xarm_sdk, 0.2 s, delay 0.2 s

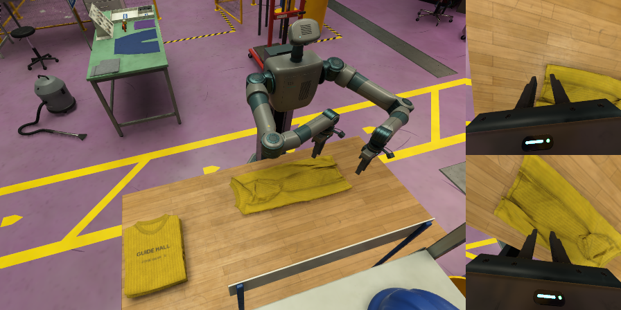R 438 0 169, 3 -7 -100, 42 -91 8, 33. L 597 187 140, 2 -7 -100, 34 -94 7, 36. Base. Camera 1206 -677 1248, -64 16 -75, 29 96 -4
right.set_servo_cartesian([437.6, 0.0, 169.1, 175.5, 0.1, 24.6])
right.set_gripper_position(221)
left.set_servo_cartesian([597.0, 186.7, 139.6, 175.7, 0.1, 19.9])
left.set_gripper_position(237)
base.move(0.0, 0.0, 0.0)

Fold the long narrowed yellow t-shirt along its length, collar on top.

right.set_servo_cartesian([422.2, 74.7, 133.3, 174.2, 0.1, 14.7])
left.set_servo_cartesian([590.8, 174.4, 117.1, 174.1, 0.3, 12.2])
base.move(-0.1, -0.2, 0.0)
